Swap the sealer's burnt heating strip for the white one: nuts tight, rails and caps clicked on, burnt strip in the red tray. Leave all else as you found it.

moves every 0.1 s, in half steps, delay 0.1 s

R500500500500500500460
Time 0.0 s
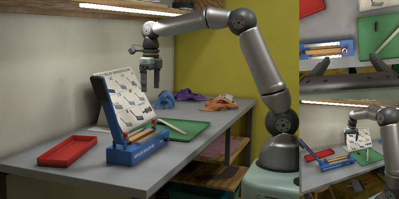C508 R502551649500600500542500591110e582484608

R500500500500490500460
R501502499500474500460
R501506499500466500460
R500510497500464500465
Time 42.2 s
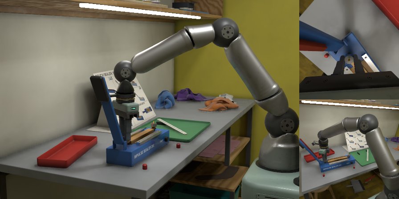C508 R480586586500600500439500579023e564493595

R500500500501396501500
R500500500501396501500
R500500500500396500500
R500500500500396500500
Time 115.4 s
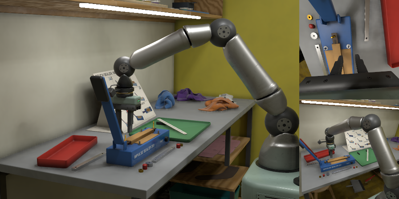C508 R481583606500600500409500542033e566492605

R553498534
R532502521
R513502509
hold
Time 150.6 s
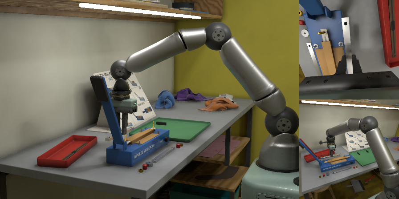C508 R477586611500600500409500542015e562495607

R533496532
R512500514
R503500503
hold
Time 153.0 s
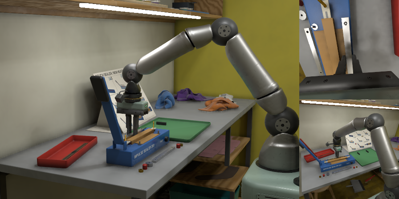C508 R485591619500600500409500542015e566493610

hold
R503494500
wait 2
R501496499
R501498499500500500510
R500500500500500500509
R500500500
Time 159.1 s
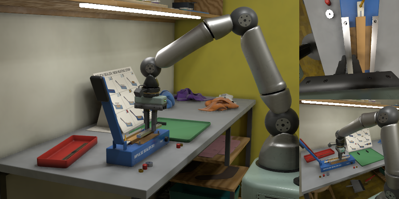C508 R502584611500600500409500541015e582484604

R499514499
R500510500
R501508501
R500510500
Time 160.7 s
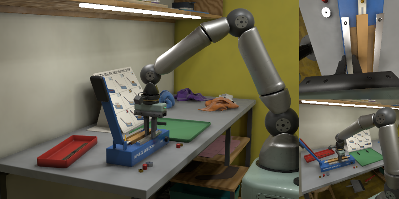C508 R502591611500600500409500542015e579485605

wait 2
R500496500
R500498500500500500510
R500500500500500500509
hold
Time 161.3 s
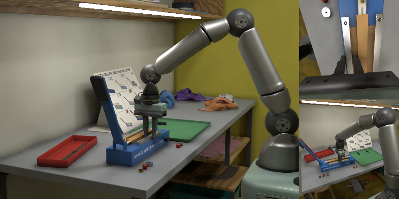C508 R502590611500600500409500542025e579485605

hold
hold
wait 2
R500494500
R500488500
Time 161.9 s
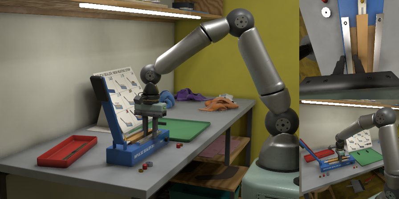C508 R502590611500600500409500542024e579485605

R500482500
R503478503500500500509
R518476516
R536480532
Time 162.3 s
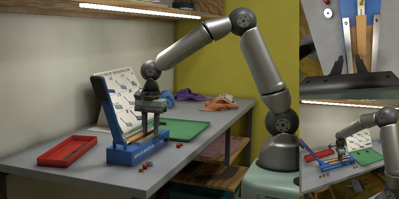C508 R502586612500600500409500542033e581484605

R555494547
R565506556
R570516560
R568522559
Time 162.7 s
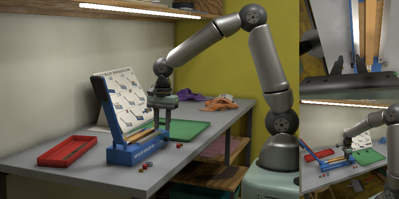C508 R515585622500600500409500542033e590481606

R567530558
R562536556
R549540544
R534540531
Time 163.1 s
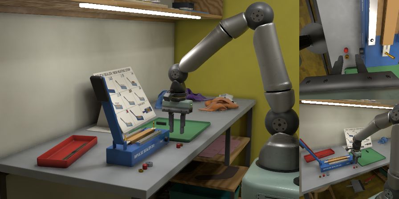C508 R529593635500600500409500542033e596479607

R519530515
R507516504
hold
hold
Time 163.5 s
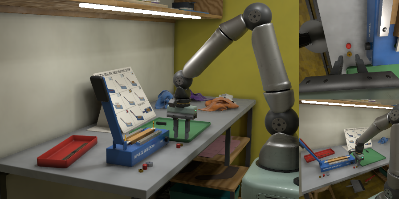C508 R533598638500600500409500542033e595480609

hold
R499516501
R499532501
R500532500
R501524499
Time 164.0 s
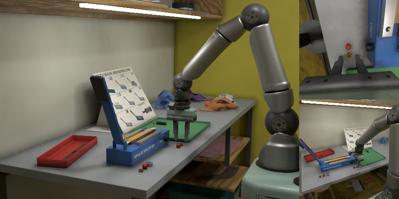C508 R533602638500600500409500542033e593481610

R500516500
R500510500
R500504500
hold
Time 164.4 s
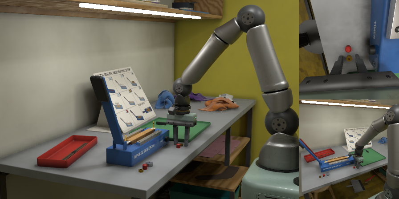C508 R533606638500600500409500542033e590482612

R500500500500500500467
hold
hold
hold
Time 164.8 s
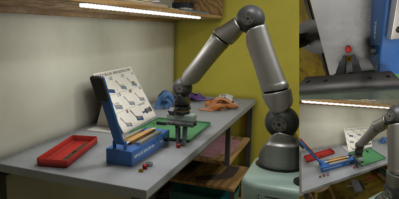C508 R533606638500600500409500542014e590482612

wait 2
R500494500
R500490500
R500486500
R497478500
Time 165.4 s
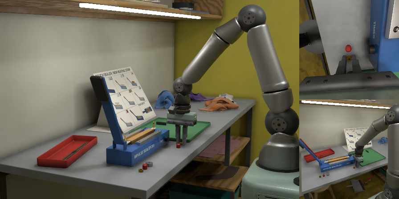C508 R533604638500600500409500542014e591481611

R492460500
R482442502
R461430505
R441428506
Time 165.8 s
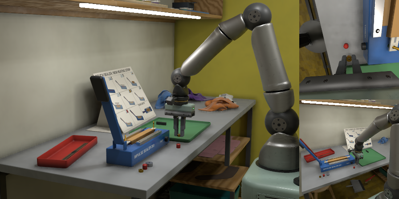C508 R530594638500600500409500542014e595480609

R425436508
R420444508
R423458508
R434474508500500500500
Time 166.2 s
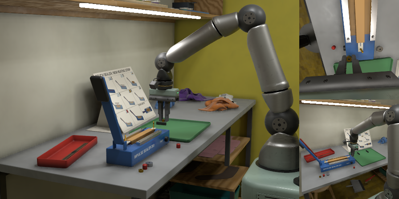C508 R513580640500600500409500542014e590481610

R458490505
R483500501
R496502499
hold
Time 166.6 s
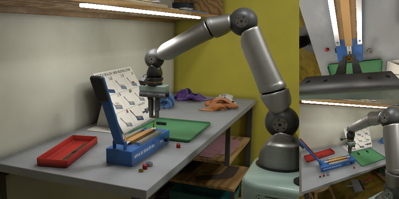C508 R506578641500600500409500542014e584484612

R500500500
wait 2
R500506500
R500514500
R500514500
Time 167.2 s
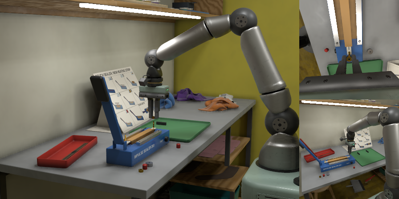C508 R505579641500600500409500542014e584484612

R499510501
R499510501
R500512500
R501516499
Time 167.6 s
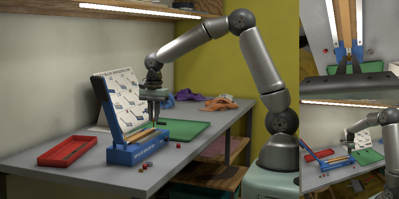C508 R505582641500600500409500542014e583484613

R500522500
R500524500
R500520500
R500516500
